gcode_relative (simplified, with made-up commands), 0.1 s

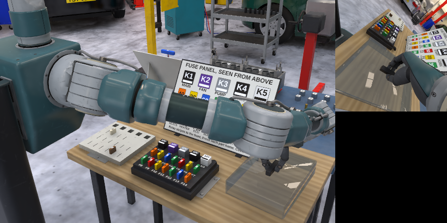R 495 -414 959, 1 0 -100, 6 100 0, 11, tips 15 35 124, 23 60 125, 6 60 125, -9 40 59, -21 40 53. Base. Camera -364 -674 1610, 70 53 -47, 59 -81 -4

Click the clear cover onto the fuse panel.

G91 G1 X-2.8 Y10.4 Z7.6 A0.5 B0.2 C-4.0 S0.0
